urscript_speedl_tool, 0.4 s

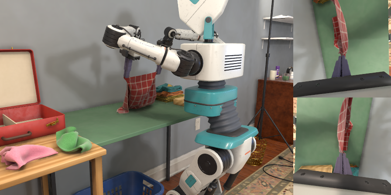R 75 176 1660, -26 95 19, -64 -32 70, 2. L -117 177 1482, -17 95 27, 65 32 -69, 2. Base. Camera 421, 0 20 98, 100 0 0

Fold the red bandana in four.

speedl(in_tool([-0.002, -0.093, 0.029, 0.11, -0.01, 0.01]), a=5) # right
rq_move(255) # right
speedl(in_tool([-0.003, 0.092, 0.030, -0.10, -0.01, 0.01]), a=5) # left
rq_move(255) # left
set_base([0.000, 0.000, 0.000])
